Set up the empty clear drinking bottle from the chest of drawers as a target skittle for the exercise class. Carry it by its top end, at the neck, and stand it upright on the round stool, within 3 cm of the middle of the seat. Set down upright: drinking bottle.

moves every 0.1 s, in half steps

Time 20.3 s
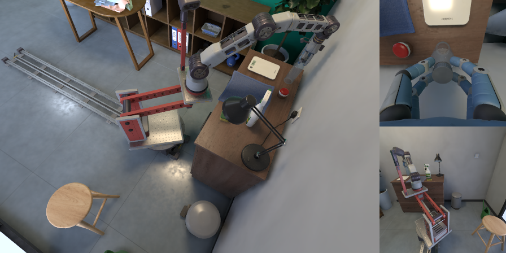C562 R704712495500600500548500588028t518478647i518522647m482522647r482477647e610652487

Rt500505500i500494500m500494500r500506500
Rt500505500i500494500m500494500r500506500
Rt500505500i500494500m500494500r500506500
Rt500505500i500494500m500494500r500506500
Rt500501500i500499500m500494500r500506500
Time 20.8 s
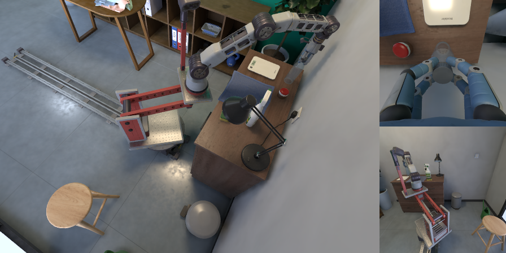C562 R704712495500600500548500588013t518485647i518514647m482514647r482486647e610652487

Rt500502499i500497499m500497499r500502499
Rt500507497i500490496m500491496r500508496
Rt500510496i500486494m500487494r500512494
hold
hold
R500494500
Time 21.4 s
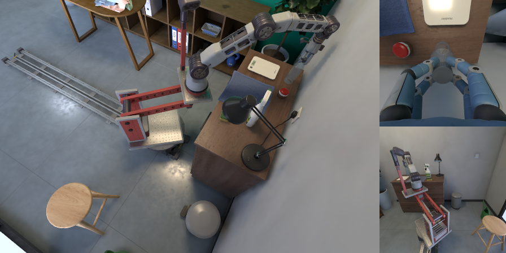C562 R704712495500600500548500588011t519487647i518514647m482513647r482487647e610652487

R500484500
R498466502
R493450503
R477436503500494500500i500485494m500487494r500513495
R458432504500486502500t500509496i500484493m500485493r500515494
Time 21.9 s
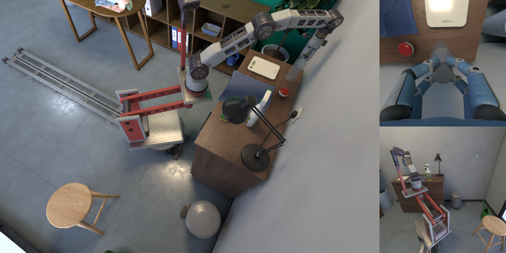C562 R702702495500600500547500588010t519487646i518514647m482512647r482487647e608650487

R431438506500480502500t500510496i500482492m500484493r500517493
R410456508500476500500t499511495m500483492r500517492
R394470506500474500500
R393486504500474500500
R391494504500474500500
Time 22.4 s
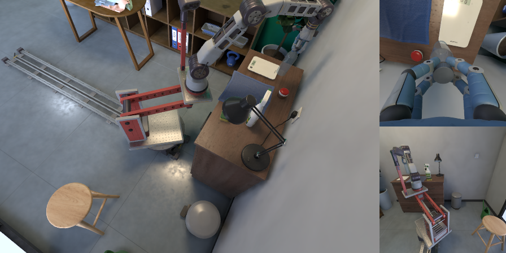C562 R679692497500600500527500596010t519488646i518514647m482512647r482487646e585630486

R391496506500474502500
R391498506500474502500
R391500504502474502500
R391500504502474500500
R392502506500474502500
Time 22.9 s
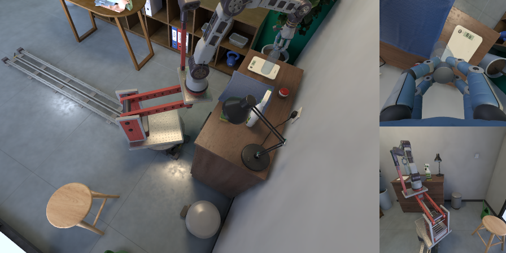C562 R650692498500600500503500600010t519488646i518514647m482512647r482487646e557618484

R399500505500474502500
R409500503500474502500
R434498504500478500500
R458498504500482500500
R482500500
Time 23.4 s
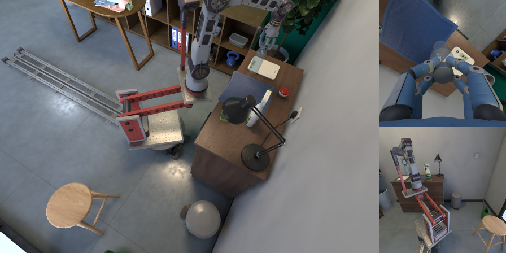C562 R630692500500600500482500598010t519488646i518514647m482512647r482487646e538615481

hold
R500500500500500502500
hold
B500500499
B500500489
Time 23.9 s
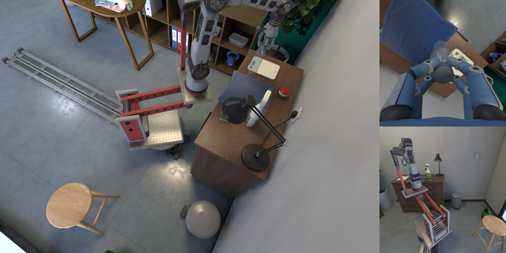C562 R629692499500600500481500598010t519488646i518514647m482512647r482487646e538615481

B500500472
B500500459
B500500459
B500500471
B499501487
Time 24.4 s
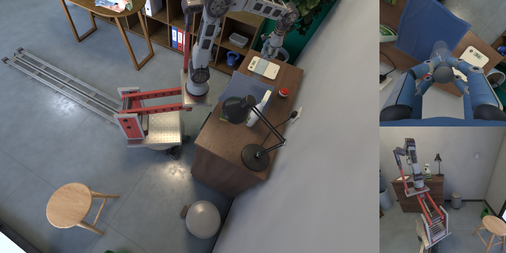C562 R632692478500600500492500600010t519488646i518514647m482512647r482487646e539615471

B496503494
B491505490
B486508480
B481512472
B476515465
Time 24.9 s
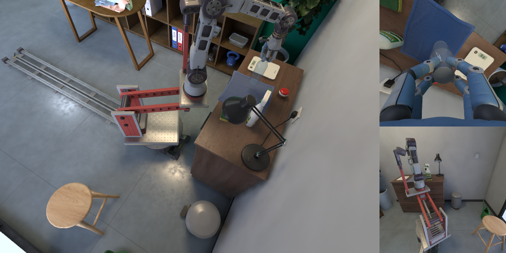C562 R628692473500600500497500600010t519488646i518514647m482512647r482487646e534615469

B470517458
B464519452
B459520446
B453521441
B448521436
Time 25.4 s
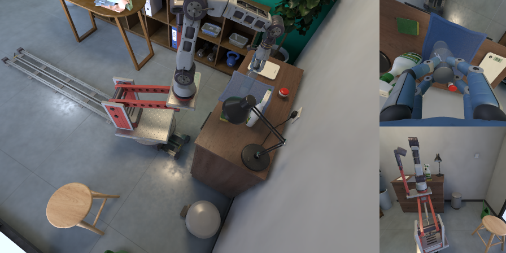C562 R605692449500600500516500599010t519488646i518514647m482512647r482487646e513615464

B442520432
B437518429
B433516426
B430513423
B427509421
